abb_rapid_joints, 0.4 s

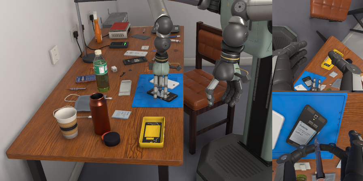R joints 110 27 -119 115 -67 3 112, 481 -133 66, 8 -4 -100, 46 89 0, 5, tips 0 -13 129, 23 81 144, 0 10 131, -23 81 144. L joints 139 55 -126 125 -76 15 -26, 472 292 216, 18 0 -98, 98 -1 18, 52, tips 0 36 145, 23 -34 146, 0 -34 146, -23 -34 146. Torso joints 629. Base. Camera 1056 971 770, -33 -80 -49, -90 42 -8
T_ROB_R: MoveAbsJ [110.0,27.0,-119.2,114.6,-66.7,3.3,112.2], vmax, fine, tool0;
T_ROB_R: g_MoveTo 5.0;
T_ROB_R: Set_thumb [0.0,-12.8,128.9];
T_ROB_R: Set_index [23.0,81.0,144.3];
T_ROB_R: Set_middle [0.0,9.9,130.8];
T_ROB_R: Set_ring [-23.0,81.0,144.3];
T_ROB_L: MoveAbsJ [139.2,55.3,-126.1,125.3,-75.6,15.0,-25.7], vmax, fine, tool0;
T_ROB_L: g_MoveTo 52.5;
T_ROB_L: Set_thumb [0.0,35.9,145.2];
T_ROB_L: Set_index [23.0,-34.2,146.4];
T_ROB_L: Set_middle [0.0,-34.3,146.5];
T_ROB_L: Set_ring [-23.0,-34.5,146.2];
Set_torso [628.7];
Set_base [0.0,0.0,0.0];

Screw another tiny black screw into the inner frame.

T_ROB_R: MoveAbsJ [113.3,29.7,-123.7,117.0,-59.1,4.2,56.6], vmax, fine, tool0;
T_ROB_R: g_MoveTo 0.0;
T_ROB_R: Set_thumb [0.0,9.0,111.0];
T_ROB_R: Set_index [23.0,81.5,143.9];
T_ROB_R: Set_middle [0.0,-23.3,100.7];
T_ROB_R: Set_ring [-23.0,81.5,143.9];
T_ROB_L: MoveAbsJ [139.1,55.2,-126.1,125.3,-75.6,15.0,-25.7], vmax, fine, tool0;
T_ROB_L: g_MoveTo 52.3;
T_ROB_L: Set_thumb [0.0,36.0,145.1];
T_ROB_L: Set_index [23.0,-34.3,146.3];
T_ROB_L: Set_middle [0.0,-34.0,146.6];
T_ROB_L: Set_ring [-23.0,-34.3,146.7];
Set_base [0.1,0.0,0.0];
